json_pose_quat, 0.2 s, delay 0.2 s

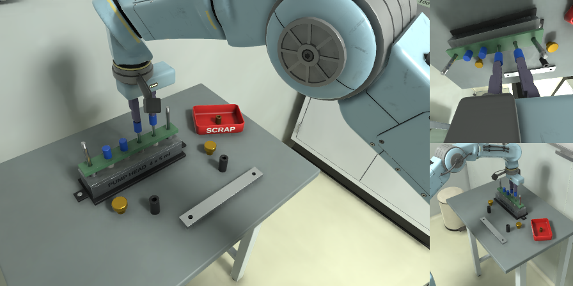R 725 120 146, 0 0 -100, 1 -100 0, 24. Camera 297 335 527, 50 -52 -69, -65 -75 8
{"arm": {"position": [0.725, 0.120, 0.146], "rotation": [0.001, 1.000, 0.004, -0.001], "gripper": 0.024}}

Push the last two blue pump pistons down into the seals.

{"arm": {"position": [0.725, 0.120, 0.119], "rotation": [0.000, 1.000, 0.004, 0.000]}}
